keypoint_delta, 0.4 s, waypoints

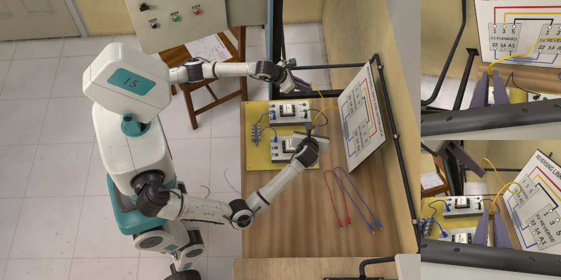R 242 1502 972, 23 54 81, 96 0 -28, 10. L 240 1501 1163, 68 71 16, 24 0 -97, 11. Base. Camera 1708, -9 84 53, 99 11 0

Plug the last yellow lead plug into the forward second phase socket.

R498596502510499497490499502 L497597502497501510502500490 B500500500
